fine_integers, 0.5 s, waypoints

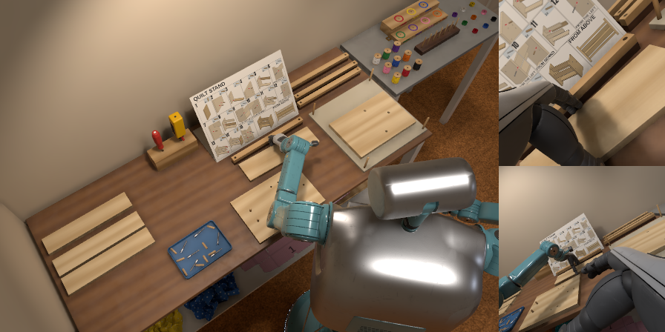R 307 -69 1008, -40 88 -26, 91 41 0, 96, tips 15 -12 123, 21 104 125, 4 107 125. L 532 356 849, 1 1 -100, -73 -68 -1, 96, tips 15 9 124, 21 -103 125, 4 -103 125. Base. Camera -446 277 2397, 50 11 -86, 18 -98 -2
30653,-6906,100835,-10378,-16034,-7968,9600,1512,-1243,12293,2117,10392,12484,447,10671,12507,53190,35594,84921,-28729,12491,-35,9600,1520,929,12362,2089,-10293,12484,390,-10347,12515,0,0,0

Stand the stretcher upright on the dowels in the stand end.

30656,-6902,100830,-10378,-16034,-7967,9561,1517,-1169,12362,2121,10571,12415,449,10659,12504,52860,35288,84888,-28751,12499,-10,9600,1519,912,12367,2089,-10228,12504,388,-10246,12531,-119,15,1
